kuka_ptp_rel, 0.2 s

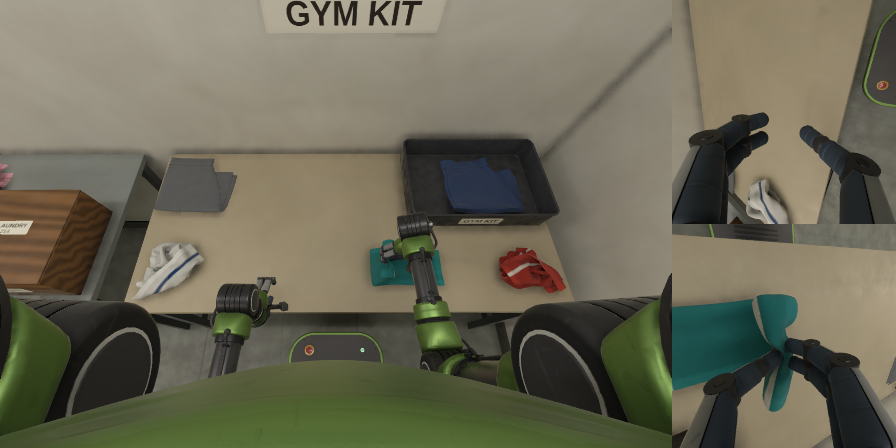R joints -4 -8 98 -16 -90 -86, 405 -174 134, 0 40 -92, 0 92 40, 2, tips 0 -9 143, 12 9 146, -12 10 147. L joints -2 -37 120 3 -88 -1, 289 201 161, 57 -7 -82, -82 0 -57, 34, tips 0 26 145, 12 -25 147, -12 -24 147. Torso joints 844. Base. Head 0 64. Camera 93 0 1028, 44 0 -90, 0 -100 0

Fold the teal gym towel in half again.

R: PTP_REL {A1 5.60, A2 0.43, A3 -1.85, A4 2.47, A5 2.64, A6 -5.22}
R: GRIP(0.0)
L: GRIP(33.3)
